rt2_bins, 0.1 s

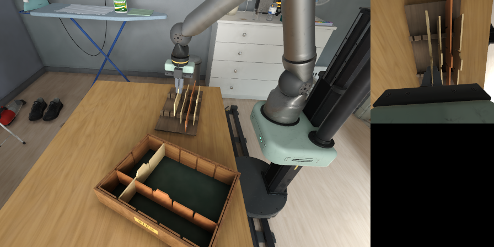R 489 -32 108, 0 0 -100, -99 13 0, 3. Camera 467 672 547, -1 -75 -67, -100 -2 5

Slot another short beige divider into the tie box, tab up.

0 128 129 141 128 128 128 254
